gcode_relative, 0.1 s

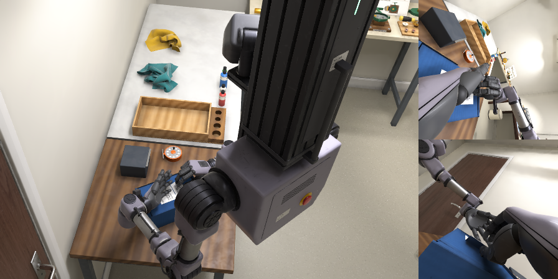R 419 -8 119, 16 82 -54, 13 53 84, 17, tips 16 29 124, 22 62 125, 5 62 125, -11 40 66, -27 38 59. L 384 35 187, -43 -90 13, -81 44 40, 29, tips 56 -104 75, 30 -141 100, 5 -154 102, -20 -145 97, -44 -121 86. Base. Camera -439 651 1562, 50 -46 -73, -63 -78 6

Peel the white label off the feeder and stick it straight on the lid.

T1 G91 G1 X-0.6 Y-2.1 Z-0.2 A0.1 B-0.2 C0.3 S23.9
T2 G91 G1 X-0.2 Y0.2 Z-0.7 A0.0 B0.0 C0.0 S28.8
